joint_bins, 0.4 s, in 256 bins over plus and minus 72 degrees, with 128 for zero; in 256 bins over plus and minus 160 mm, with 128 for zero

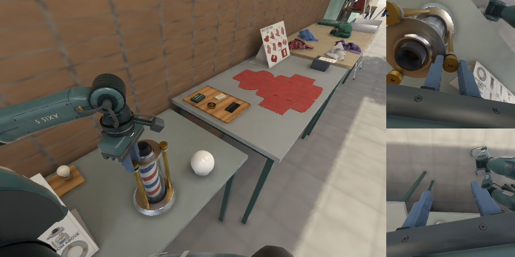R joints -2 140 5 125 -45 66 123, 329 -310 431, -1 0 -100, -100 9 0, 64. L joints 42 72 -41 131 -98 100 151, 329 295 283, -1 -1 -100, -99 -15 1, 25. Torso joints 456. Base. Head 22 41. Camera 107 32 672, 70 28 -66, 38 -93 0

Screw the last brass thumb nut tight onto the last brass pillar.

128 128 128 128 128 128 128 149 129 129 127 128 128 128 77 52 128 128 128 128 128 128
